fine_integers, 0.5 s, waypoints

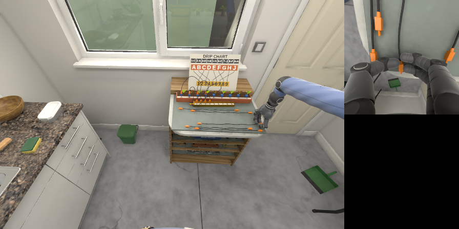R 853 -631 856, 1 0 -100, 100 1 1, 3, tips 0 -16 158, 15 6 160, -15 14 160. Base. Camera 138 -8 1711, 68 2 -73, 2 -100 -1
85256,-63107,85585,22106,22296,122,331,0,-1592,15849,1517,561,16001,-1517,1418,16017,0,0,0

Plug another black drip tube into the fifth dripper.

85200,-63081,88529,22107,22301,116,0,0,-1126,15636,1517,353,15865,-1517,945,15795,1,0,3
